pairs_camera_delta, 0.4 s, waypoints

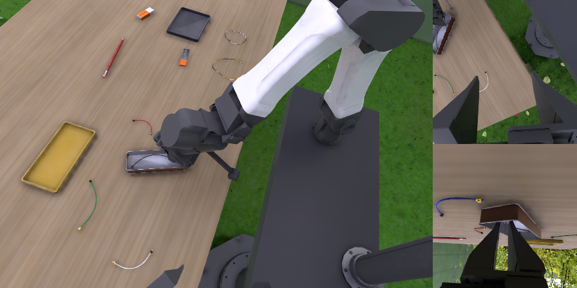R -102 32 679, -69 11 72, -42 75 -51, 12. L -28 212 404, -1 6 100, 65 76 -4, 75. Camera 625, 12 -50 -86

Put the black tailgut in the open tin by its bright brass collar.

R: position x=+15 y=-20 z=-41 rotation rx=-0.7 ry=+0.5 rz=+0.2 grip=+28
